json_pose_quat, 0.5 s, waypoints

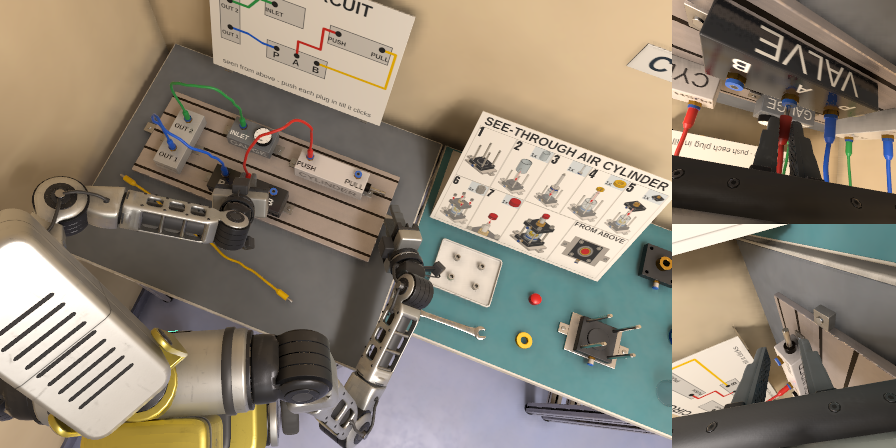R 373 -442 74, 89 5 -45, -45 20 -87, 33. L 470 -124 90, 76 -10 -64, 14 99 0, 12. Base. Camera 15 -221 1182, 30 -8 -95, -6 -100 6
{"right": {"position": [0.373, -0.442, 0.074], "rotation": [0.419, -0.547, 0.652, -0.317], "gripper": 0.033}, "left": {"position": [0.470, -0.124, 0.090], "rotation": [0.424, 0.062, 0.903, -0.027], "gripper": 0.012}, "base": [0.000, 0.000, 0.000]}

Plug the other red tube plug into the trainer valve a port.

{"left": {"position": [0.469, -0.124, 0.069], "gripper": 0.000}}
